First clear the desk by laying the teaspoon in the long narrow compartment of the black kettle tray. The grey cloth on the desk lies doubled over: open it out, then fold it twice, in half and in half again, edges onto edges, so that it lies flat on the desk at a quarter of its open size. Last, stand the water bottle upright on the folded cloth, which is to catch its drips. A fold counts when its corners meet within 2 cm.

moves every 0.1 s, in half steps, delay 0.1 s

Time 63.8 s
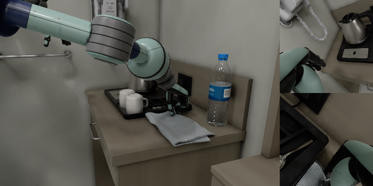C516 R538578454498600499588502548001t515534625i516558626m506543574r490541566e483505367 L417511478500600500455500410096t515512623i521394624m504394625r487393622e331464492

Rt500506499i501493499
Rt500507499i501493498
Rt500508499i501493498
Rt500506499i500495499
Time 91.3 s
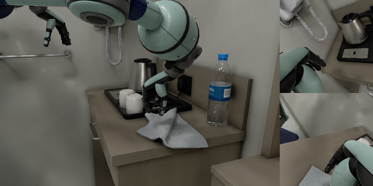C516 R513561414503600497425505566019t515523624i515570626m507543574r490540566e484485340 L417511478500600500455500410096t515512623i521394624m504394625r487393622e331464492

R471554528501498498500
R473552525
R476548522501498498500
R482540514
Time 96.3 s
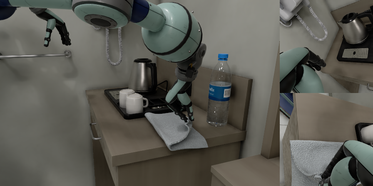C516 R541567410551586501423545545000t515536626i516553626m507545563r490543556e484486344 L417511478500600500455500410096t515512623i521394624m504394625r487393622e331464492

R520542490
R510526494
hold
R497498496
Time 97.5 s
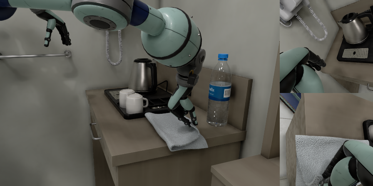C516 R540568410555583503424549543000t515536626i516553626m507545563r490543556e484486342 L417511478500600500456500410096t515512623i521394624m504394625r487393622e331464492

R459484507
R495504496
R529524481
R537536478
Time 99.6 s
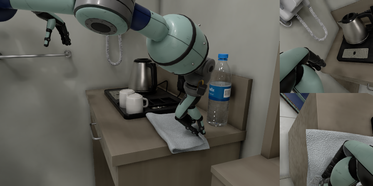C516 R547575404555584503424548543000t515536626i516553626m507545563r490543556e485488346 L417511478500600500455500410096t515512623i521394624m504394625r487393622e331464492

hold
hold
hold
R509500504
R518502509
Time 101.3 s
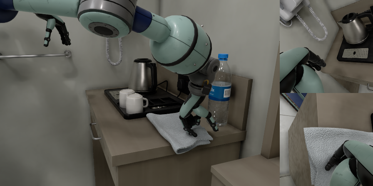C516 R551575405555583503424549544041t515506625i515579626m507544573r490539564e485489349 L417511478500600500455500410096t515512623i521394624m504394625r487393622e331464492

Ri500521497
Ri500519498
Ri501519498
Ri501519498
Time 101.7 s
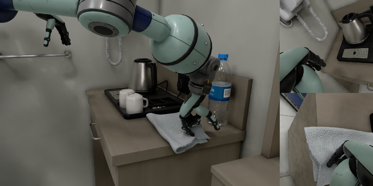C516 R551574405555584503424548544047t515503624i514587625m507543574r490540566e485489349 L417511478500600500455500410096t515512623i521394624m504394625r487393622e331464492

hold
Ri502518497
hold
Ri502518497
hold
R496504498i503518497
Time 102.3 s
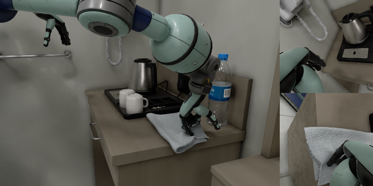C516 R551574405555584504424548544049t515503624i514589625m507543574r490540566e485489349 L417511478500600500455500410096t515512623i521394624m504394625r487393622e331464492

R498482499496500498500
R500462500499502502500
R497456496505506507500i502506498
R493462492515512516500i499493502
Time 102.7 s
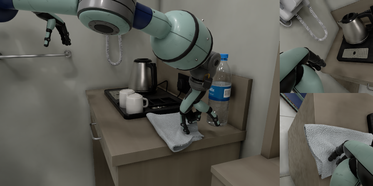C516 R551570406554584503424547544057t515503624i517606623m507543574r490540566e485488348 L417511478500600500455500410096t515512623i521394624m504394625r487393622e331464492

R486476489523516527500i498486503
R483490485529520532500i498487502
R483496485530524534500i499492501
R485498486530524534500
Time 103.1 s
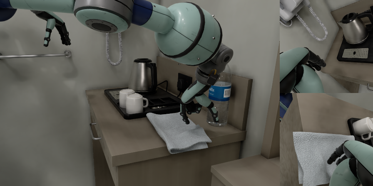C516 R548565404540591511423526558050t515503624i515594625m507543574r490540566e485488345 L417511478500600500455500410096t515512623i521394624m504394625r487393622e331464492

R483498485532524531500
R483500485530524526500
R488502488522520515500
R493502492514514509500
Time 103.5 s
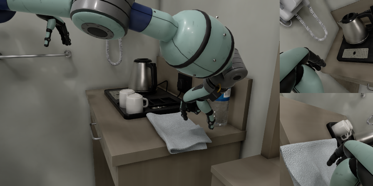C516 R545565402523594527433495574049t515503624i515591625m507543574r490540566e484490342 L417511478500600500455500410096t515512623i521394624m504394625r487393622e331464492

R494502495511510505500
R492502494511510505500
R490504493511510505500
R493504492509510504500
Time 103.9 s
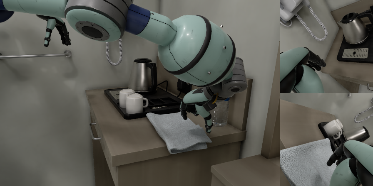C516 R544566402521592534440485579049t515503624i515591625m507543574r490540566e483490340 L417511478500600500455500410096t515512623i521394624m504394625r487393622e331464492

R491504491509510504500
R491500496510512507500e493538497
R490500493512512508500e490542493
R490504489512512508500e488544492
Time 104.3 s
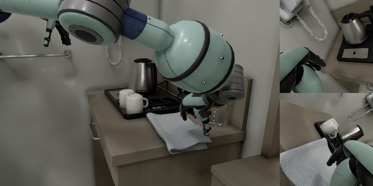C516 R543566401520590538446478581049t515503624i515591625m507543574r490540566e481492336 L417511478500600500455500410096t515512623i521394624m504394625r487393622e331464492

R491504482511512505500e486540487
R488504483511512505500e486536487
R487502485509512504500e488534488
R486500487512514503500e485536481
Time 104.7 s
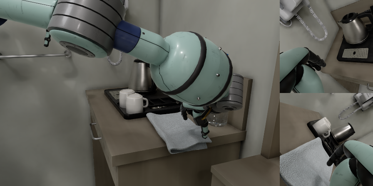C516 R543567401520588543454470583049t515503624i515591625m507543574r490540566e479497332 L417511478500600500455500410096t515512623i521394624m504394625r487393622e331464492

R486502487517518506500e479542479
R486504487521522508500e476550477
R488500488520522510500e476548480
R489498490e486532493
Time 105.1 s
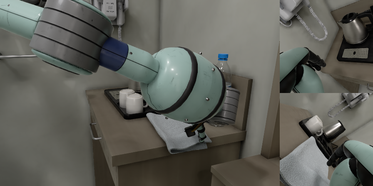C516 R542568399521584550466459584049t515503624i515591625m507543574r490540566e474503325 L417511478500600500455500410096t515512623i521394624m504394625r487393622e331464492

R494494495504504500500e499514506
hold
hold
hold
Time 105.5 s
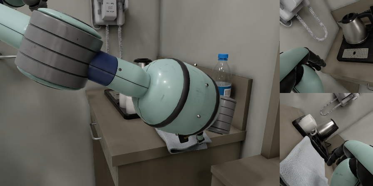C516 R541568398523582553472453584049t515503624i515591625m507543574r490540566e472507322 L417511478500600500455500410096t515512623i521394624m504394625r487393622e331464492

hold
R494496495
hold
hold
R485518499
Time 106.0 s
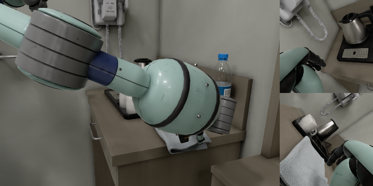C516 R541568398523582553472453584049t515503624i515591625m507543574r490540566e472507322 L417511478500600500455500410096t515512623i521394624m504394625r487393622e331464492

R479540503e490550522
R478550505e487564527
R482546505e489558532
R488542503e493550537
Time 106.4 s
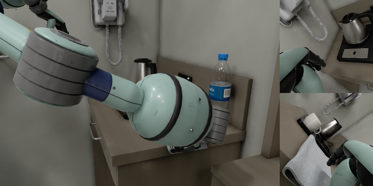C516 R539575399523582553472453584049t515503624i515591625m507543574r490540566e469514324 L417511478500600500455500410096t515512623i521394624m504394625r487393622e331464492

R492534507e495546542
R491520514e495538538
R487506523e495530529
R484500528e497524525
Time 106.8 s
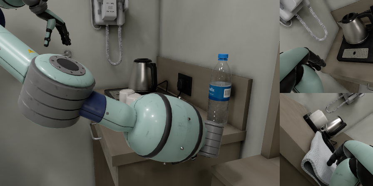C516 R538583401523582553472453584049t515503624i515591625m507543574r490540566e467523328 L417511478500600500455500410096t515512623i521394624m504394625r487393622e331464492

R485498526e498522523
R489484517501500498500
R494470508
R496458498
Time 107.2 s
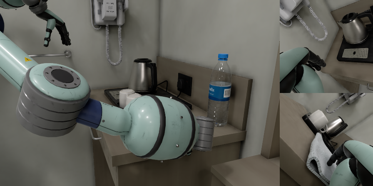C516 R536582407523582553472453584049t515503624i515591625m507543574r490540566e465526328 L417511478500600500455500410096t515512623i521394624m504394625r487393622e331464492

R495456496
R497470496
R497488496
hold
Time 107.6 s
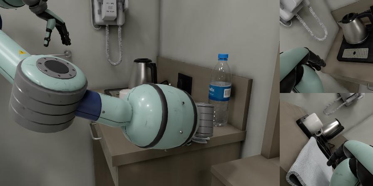C516 R536575407523581553471454584049t515503624i515591625m507543574r490540566e465522324 L417511478500600500456500410096t515512623i521394624m504394625r487393622e331464492

hold
hold
hold
hold
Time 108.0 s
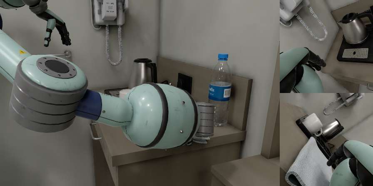C516 R536575407523581553471453584049t515503624i515591625m507543574r490540566e465522324 L417511478500600500455500410096t515512623i521394624m504394625r487393622e331464492

R495498497
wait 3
R496500494t500503500i500497500
R497500492t500505500i500495500
R497502492
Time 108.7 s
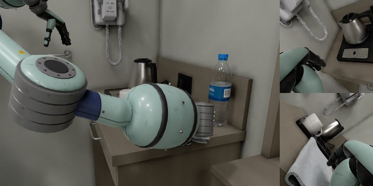C516 R535575407523581553471453584048t515504624i515590625m507543574r490540566e465522324 L417511478500600500455500410096t515512623i521394624m504394625r487393622e331464492

Rt500504500i500495500
R498500495t500504500i500495500
R499500493t500504500i500495500
R497502492t500504500i500495500
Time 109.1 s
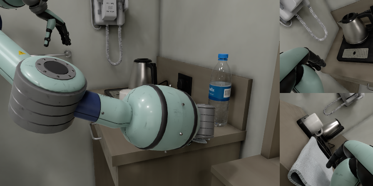C516 R536575406523581553471453584039t515509624i515583625m507543574r490540566e465523324 L417511478500600500455500410096t515512623i521394624m504394625r487393622e331464492

R497502492t500504500i500495500
R499500493i500495500
R499500493t500504500i500495500
R497500492t500504500i500495500
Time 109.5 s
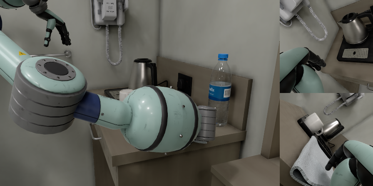C516 R536576405523581553471453584031t515514624i515577625m507543574r490540566e465523325 L417511478500600500455500410096t515512623i521394624m504394625r487393622e331464492

R496500494t500504500i500495500
R496500494t500504500i500495500
R497502492t500504500i500495500
R497502492t500504500i500495500
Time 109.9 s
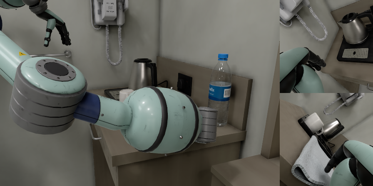C516 R536576404523581553471453584024t515518624i515571626m507543574r490540566e465523325 L417511478500600500455500410096t515512623i521394624m504394625r487393622e331464492

R499500493t500505500i500495500
R499500493t500505500i500494500
R499500493t500505500i500494500
R496502494t500505500i501494500
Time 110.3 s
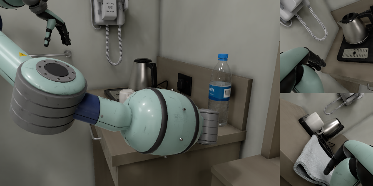C516 R537577403523581553471453584015t515524624i515564626m507543574r490540566e465523325 L417511478500600500455500410096t515512623i521394624m504394625r487393622e331464492

R496502494t500505500i501494500
R497500492t500505500i501494500
R499500493t500505500i501494500
R499500493t500505500i501494500
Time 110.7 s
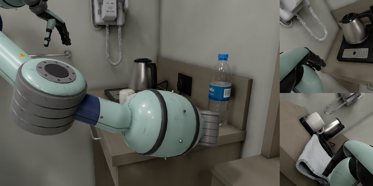C516 R537578402523581553471453584005t515530625i516557626m507543574r490540566e465524325 L417511478500600500455500410096t515512623i521394624m504394625r487393622e331464492

R496500494t500505500i501494499
R496500494t500506500i501493498
R496502494t500507499
R498500495i500498499
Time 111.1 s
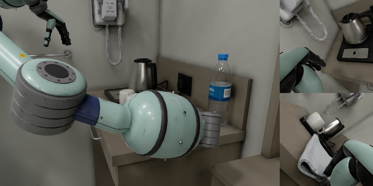C516 R537578401523581553471453584000t515533625i517552626m507543574r490540566e465524325 L417511478500600500455500410096t515512623i521394624m504394625r487393622e331464492

Rt500508498i500493498
R496490498t500512496i501489496m500500498r500500498
R496478500t501516495i502486495m500500497r500500497
R493466505m500500497r500500497e513482502
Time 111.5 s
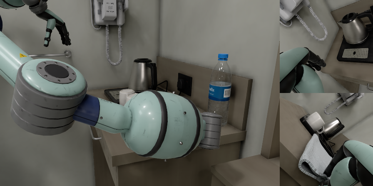C516 R537578401523581553471453584000t515535625i516552626m507543573r490540565e465524325 L417511478500600500455500410096t515512623i521394624m504394625r487393622e331464492

R491460509m500500497r500500497
R492472507m500500497r500500497
Rm500500497r500500497
Rm500500497r500500497
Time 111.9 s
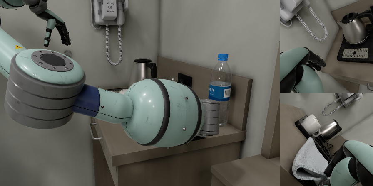C516 R537571403523582553471454584000t515535625i516552626m507543569r490541561e465520322 L417511478500600500456500410096t515512623i521394624m504394625r487393622e331464492

Rm500500497r500501497
Rm500500497
Rm500500497r500501498
Rm500501498r500501499
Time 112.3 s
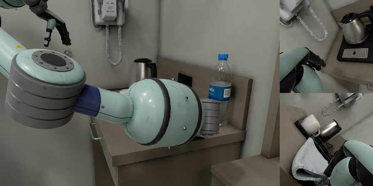C516 R537571403523581553471453584000t515535625i516552626m507543565r490541557e465520322 L417511478500600500455500410096t515512623i521394624m504394625r487393622e331464492

Rr500501499
R500496491m500501499
R505494480
R505494480
